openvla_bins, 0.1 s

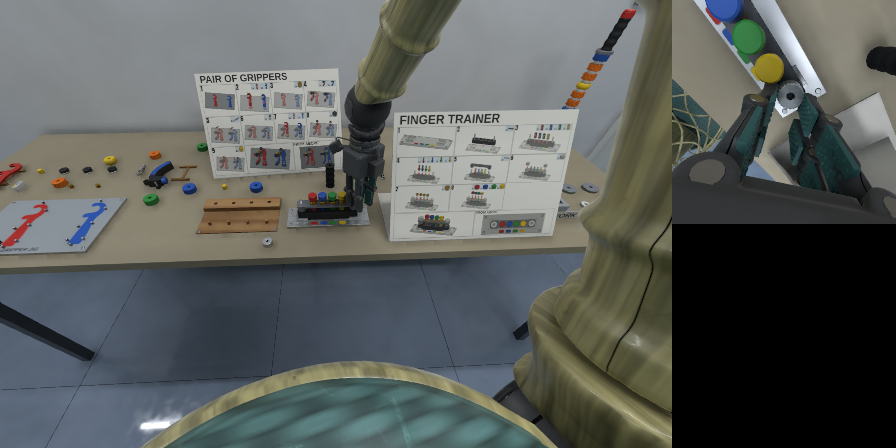R 59 -63 664, 0 69 72, 74 -48 47, 24. Base. Head -17 46. Camera 511, 0 -70 -72

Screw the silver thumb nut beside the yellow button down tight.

130 126 130 129 100 98 89 128 128 128 128 128
